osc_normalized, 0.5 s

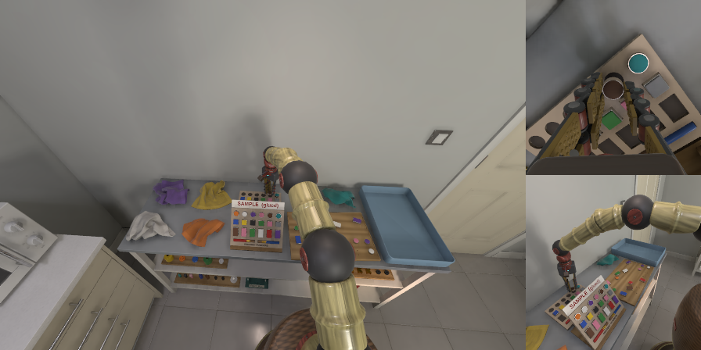R 813 -41 857, 0 0 -100, -81 -59 0, 24. Base. Camera 63 173 1742, 70 -16 -69, -22 -98 0

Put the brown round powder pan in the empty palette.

[-0.001, -0.006, -0.075, 0.000, 0.000, 0.000, 0.70, 0.000, 0.000, 0.000]
